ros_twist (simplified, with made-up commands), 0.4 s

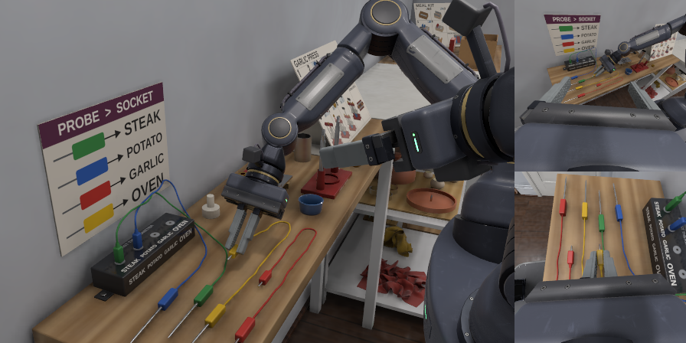R 506 44 49, 14 67 -72, 99 -7 14, 12. L 268 245 341, 70 -59 -41, -61 -78 8, 110. Base. Camera 229 741 512, 30 -87 -39, -95 -32 0

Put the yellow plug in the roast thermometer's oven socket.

right_twist: {linear: {x: 0.056, y: -0.016, z: 0.069}, angular: {x: -0.40, y: -1.02, z: 0.36}}
right_gripper: {position: 0.000}
left_twist: {linear: {x: -0.001, y: 0.000, z: 0.000}, angular: {x: 0.00, y: 0.00, z: 0.00}}
left_gripper: {position: 0.110}
cmd_vel: {linear: {x: 0.000, y: 0.000}, angular: {z: 0.000}}
